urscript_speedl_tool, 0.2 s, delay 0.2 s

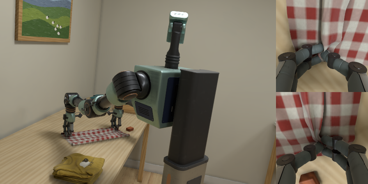R -85 625 1751, -3 100 5, -62 -6 79, 0, tips 0 -6 142, 12 7 145, -12 6 144. L -364 624 1536, -3 100 4, 62 5 -78, 0, tips 0 6 143, 12 -6 144, -12 -7 145. Base. Camera 646, 2 19 98, 99 -12 0

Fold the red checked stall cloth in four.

speedl(in_tool([0.002, 0.017, -0.004, -0.15, 0.00, 0.00]), a=5) # right
rq_move(234) # right
set_thumb([0.000, -0.090, 0.032]) # right
set_index([0.000, 0.073, 0.022]) # right
set_middle([0.000, 0.072, 0.022]) # right
speedl(in_tool([-0.003, -0.017, -0.007, 0.14, 0.00, 0.00]), a=5) # left
rq_move(234) # left
set_thumb([0.000, 0.091, 0.030]) # left
set_index([0.000, -0.076, 0.020]) # left
set_middle([0.000, -0.071, 0.020]) # left
set_base([0.000, 0.000, 0.00])
